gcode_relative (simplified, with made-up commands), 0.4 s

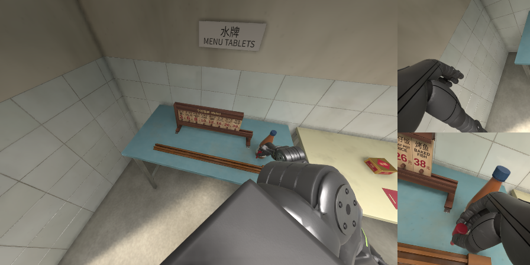R 220 -541 145, 35 14 -93, 37 -93 0, 12, tips 13 29 104, 18 54 106, 3 53 106, -11 47 103, -24 49 92. L 433 250 591, 0 0 -100, -100 0 0, 81, tips 13 10 103, 18 -89 104, 3 -90 105, -11 -90 102, -24 -88 86. Base. Head -39 47. Camera 112 -49 719, 53 -43 -73, -62 -78 0

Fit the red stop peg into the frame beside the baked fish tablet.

T1 G91 G1 X82.6 Y-27.8 Z7.1 A0.0 B-0.1 C7.6 S0.0
T2 G91 G1 X0.3 Y-0.3 Z-0.1
